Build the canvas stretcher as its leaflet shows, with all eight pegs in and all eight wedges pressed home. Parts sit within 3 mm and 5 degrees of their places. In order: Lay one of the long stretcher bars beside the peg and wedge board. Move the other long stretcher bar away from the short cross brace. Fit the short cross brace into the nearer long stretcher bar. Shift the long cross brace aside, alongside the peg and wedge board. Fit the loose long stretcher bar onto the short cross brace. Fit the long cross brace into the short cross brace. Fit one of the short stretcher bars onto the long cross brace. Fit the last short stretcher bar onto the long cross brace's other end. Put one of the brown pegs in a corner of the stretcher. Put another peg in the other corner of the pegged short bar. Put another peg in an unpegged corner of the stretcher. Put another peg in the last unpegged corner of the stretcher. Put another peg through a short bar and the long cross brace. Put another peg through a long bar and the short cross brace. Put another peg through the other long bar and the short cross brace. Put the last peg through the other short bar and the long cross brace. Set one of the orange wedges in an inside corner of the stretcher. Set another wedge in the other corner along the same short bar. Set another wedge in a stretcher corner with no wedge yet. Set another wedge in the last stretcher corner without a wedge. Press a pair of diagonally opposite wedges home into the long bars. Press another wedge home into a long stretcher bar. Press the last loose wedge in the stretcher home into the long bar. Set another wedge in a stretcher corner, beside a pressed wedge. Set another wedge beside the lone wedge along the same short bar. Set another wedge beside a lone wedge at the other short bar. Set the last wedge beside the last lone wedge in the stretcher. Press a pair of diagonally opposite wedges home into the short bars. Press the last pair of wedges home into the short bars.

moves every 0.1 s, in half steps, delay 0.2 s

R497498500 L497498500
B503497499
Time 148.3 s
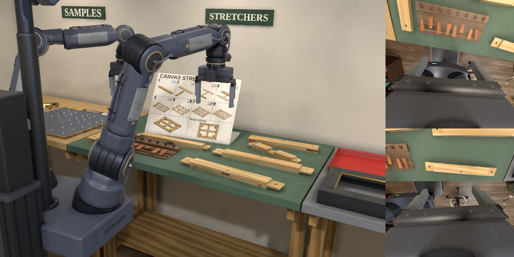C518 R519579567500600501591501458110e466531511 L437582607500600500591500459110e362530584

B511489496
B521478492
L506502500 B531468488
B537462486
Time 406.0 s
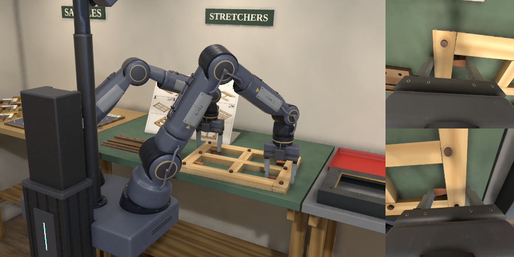C518 R576638546500600500591500459075e517537515 L518638618500600501592500460075e448555592

R497498500500500500460 L498498499498500499460
L498498499498500499460
hold
hold
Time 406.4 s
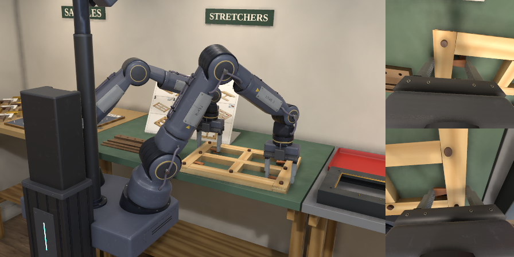C518 R576638546501600499591499459075e517537515 L518638618500600500591500460075e448555592

hold
hold
R496498499500500500518 L498498499500498500517
hold
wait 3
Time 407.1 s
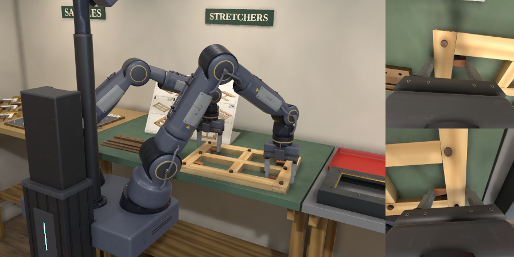C518 R575638546501600499591499459082e517537515 L518638618500600501592501460087e448555592

hold
R498494499 L497494500
R498482499 L497480500
R504468511 L492468488
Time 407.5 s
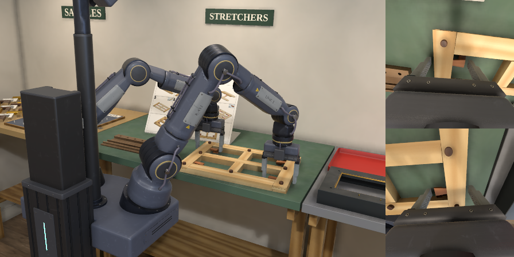C518 R575638546501600499591499459093e517537515 L518638618500600500592500460092e448555592

R513458540 L479460459
R526462569 L467464430
R536478591 L458476410
R540492602e558538552 L456490400500502500500e460456445
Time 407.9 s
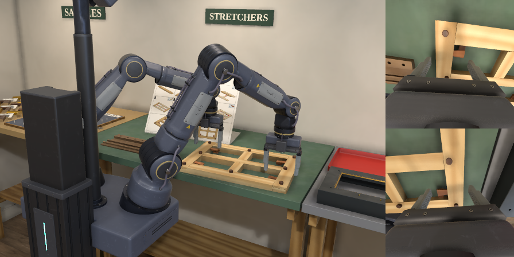C518 R579631554501600499591499459093e518537517 L515631610500600501592500460092e443549587

R542498606 L453498398e463462445
R538504592 L457504409
R531512581503498500500 L463512419
R522522558 L474522441
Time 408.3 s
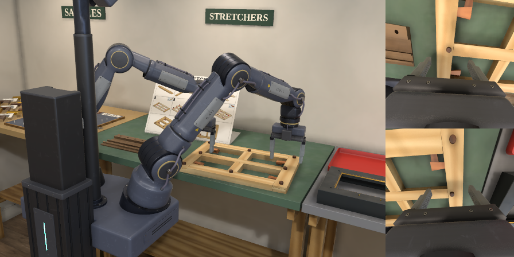C518 R588630576500600499591500459093e530546530 L506630588500600501591500460092e434540576

R510536529 L484536469
R500536506 L494538492
R498520496 L497520500
R498504499
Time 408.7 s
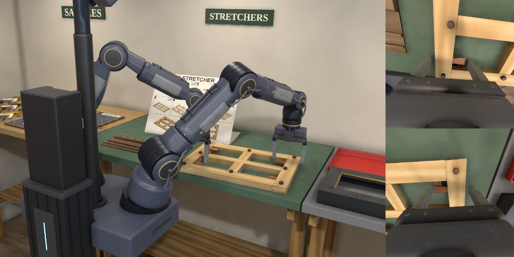C518 R591637583500600500592500460093e535552536 L502637581500600501592500460092e434540572

hold
hold
R498498499500502500460 L497502497498500499460
R500500497500502500460 L497504497498498499460
R500500497500500500460 L497502497500498500460
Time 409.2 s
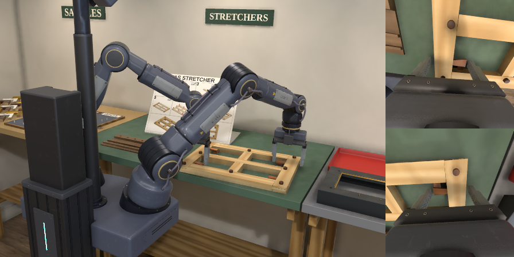C518 R592638583500600500592500460093e535552536 L502638581500600500591500460092e435540573

hold
R497498500500500500460 L496500499500500500460
R497498500498500499460 L497500500500500500460
R497498500498500499460 L498500499500500500460
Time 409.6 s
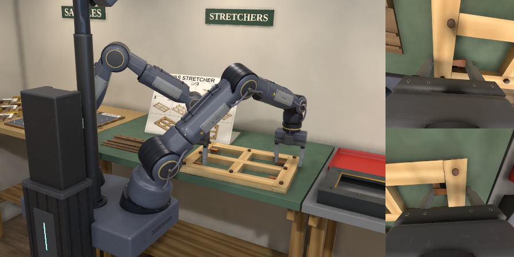C518 R592638583500600500591500460075e535552536 L502638580500600500592500460075e435540573

R497498500500500500460 L498500499500500500460
R497498500500500500460 L498500499500500500460
hold
hold
hold
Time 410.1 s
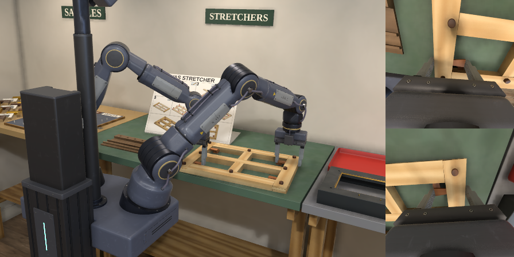C518 R592638583500600500591500459075e535552536 L502638580500600500592500460075e435540573

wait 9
R499498502500502500500 L496500499500502500500
R502498501500504500500 L494500498
L494500498500502500500
L494500498500502500500
L496500499
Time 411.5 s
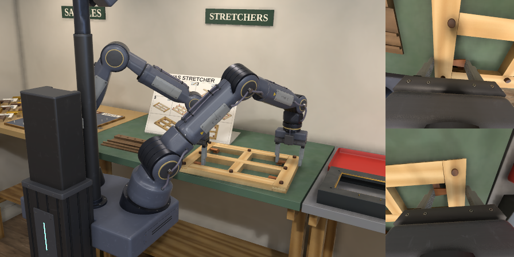C518 R592638583500600500591500458075e536553537 L502638580500600500592500460075e434540573

hold
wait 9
L496500499500502500500
hold
hold
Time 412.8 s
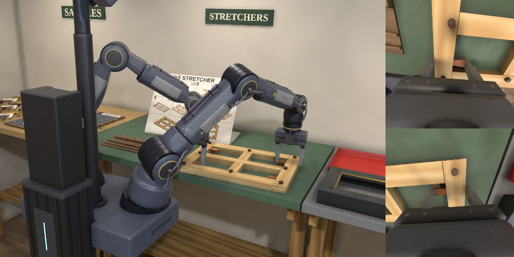C518 R592638583500600500591500458074e536553537 L502638580500600500591500459075e434539573

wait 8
R498498499500502500514 L496500499500502500514
hold
hold
L498500499500500500500
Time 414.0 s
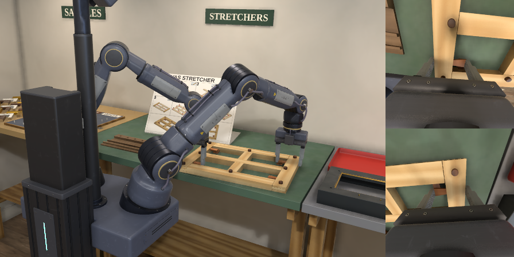C518 R593638583499600500591500458075e536553537 L501638580500600500591500458078e434539573

hold
R497490500 L498488499
R497476500 L497474500
R505456491 L488450505
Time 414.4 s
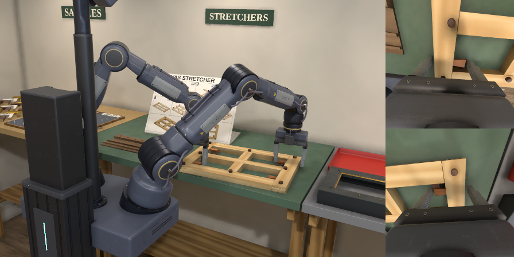C518 R593638583500600500590500457088e536553537 L501638580500600500591500458089e434540573

R519434474 L473424514
R536426454 L451408524
R549432439 L432406534
R550446437 L432420537
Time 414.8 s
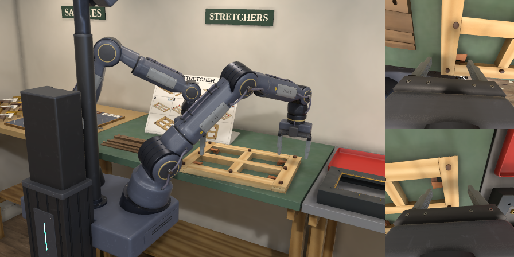C518 R597625578500600500590500457088e534551534 L496623583501600500591499458089e424534574

R540462450 L443440531
R525478467 L462462520
R507490485 L482484509
L494496500
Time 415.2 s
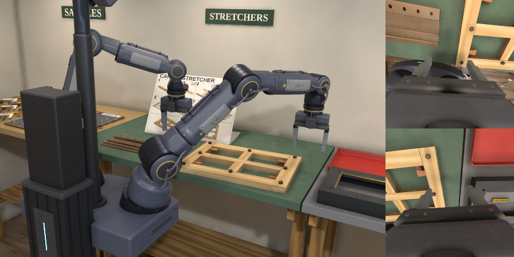C518 R606617567500600500590500457088e537553531 L484610590501600500591499458089e409529578

hold
hold
hold
hold
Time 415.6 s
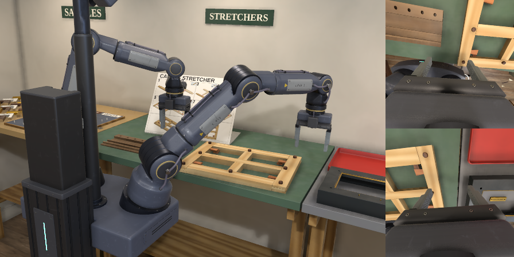C518 R606617567500600500590500457088e537553531 L484609590500600500591500458089e409529578

hold
hold
hold
hold
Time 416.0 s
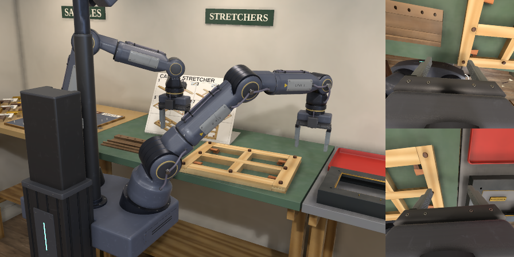C518 R606617567500600500590500457088e537553531 L484609590500600500591500458089e409529578

done
